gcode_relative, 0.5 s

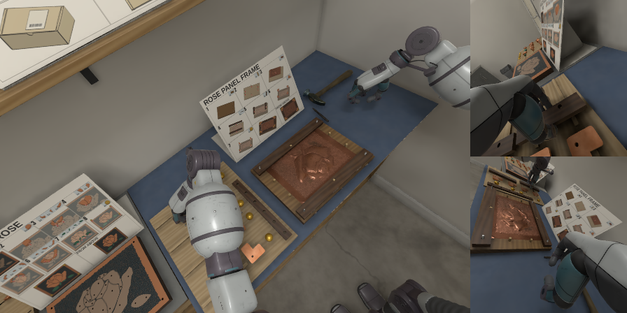R 682 -346 905, 0 0 -100, 53 85 1, 11, tips 24 36 133, 26 81 135, 8 54 93. L 718 440 848, 0 2 -100, 15 -99 -2, 35, tips 21 -30 153, 30 -84 154, 6 -85 154. Base. Camera 341 328 1607, 52 -16 -84, -52 -84 -16

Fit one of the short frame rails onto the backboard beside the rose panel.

T1 G91 G1 X0.0 Y0.0 Z0.0 A0.0 B0.0 C0.0 S11.4
T2 G91 G1 X-5.1 Y-16.7 Z52.2 A0.0 B0.3 C-15.1 S20.3
